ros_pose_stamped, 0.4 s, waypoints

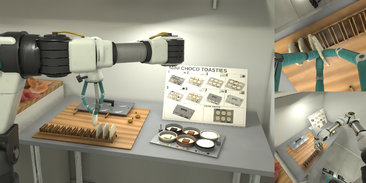R 424 -270 896, -1 -1 -100, 94 34 -1, 3, tips 0 -7 199, 9 5 199, -5 2 199. Base. Camera -831 -408 1421, 95 -4 -32, -3 -100 1
pose: {position: {x: 0.4236, y: -0.2704, z: 0.8964}, orientation: {x: -0.576, y: -0.818, z: 0.005, w: 0.001}}
gripper: {position: 0.0031}
thumb: {thumb_x: 0.0000, thumb_y: -0.0075, thumb_z: 0.1985}
index: {index_x: 0.0095, index_y: 0.0053, index_z: 0.1993}
middle: {middle_x: -0.0052, middle_y: 0.0018, middle_z: 0.1987}
base: {forward: 0.0000, left: 0.0000, turn_left: 0.000}

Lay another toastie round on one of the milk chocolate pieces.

pose: {position: {x: 0.4145, y: -0.3514, z: 0.9245}, orientation: {x: -0.309, y: -0.948, z: 0.073, w: 0.028}}
gripper: {position: 0.0000}
thumb: {thumb_x: 0.0000, thumb_y: -0.0039, thumb_z: 0.1974}
index: {index_x: 0.0026, index_y: 0.0014, index_z: 0.1970}
middle: {middle_x: 0.0004, middle_y: -0.0007, middle_z: 0.1966}
base: {forward: 0.0001, left: 0.0000, turn_left: 0.000}
